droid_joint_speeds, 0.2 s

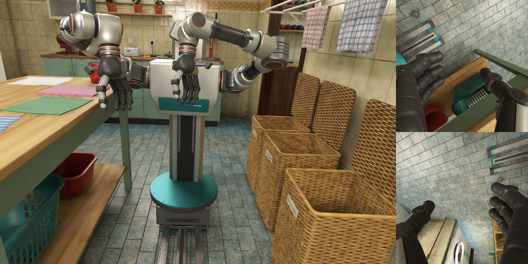R joints 128 28 -120 73 -60 77 47, 647 -163 942, 25 10 -96, -96 18 -23, 87, tips 0 -53 145, 23 52 147, 0 51 146, -23 52 146. L joints 117 21 -87 90 -83 93 44, 538 40 952, 35 -4 -94, 84 -43 33, 56, tips 0 38 145, 23 -36 146, 0 -36 147, -23 -36 147. Torso joints 426. Base. Camera 1397 135 1151, -94 -4 -35, -6 100 4

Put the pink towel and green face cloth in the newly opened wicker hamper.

[0.00, 0.01, 0.00, 0.01, 0.00, 0.00, 0.00, 0.31, 0.000, 0.000, 0.000, 0.000, 0.000, 0.000, 0.000, 0.000, 0.000, 0.000, 0.000, 0.000, 0.00, -0.02, 0.00, -0.01, 0.01, 0.01, 0.01, 0.55, 0.000, 0.000, 0.000, 0.000, 0.000, 0.000, 0.000, 0.000, 0.000, 0.000, 0.000, 0.000, 0.000, -0.057, -0.004, -0.65]
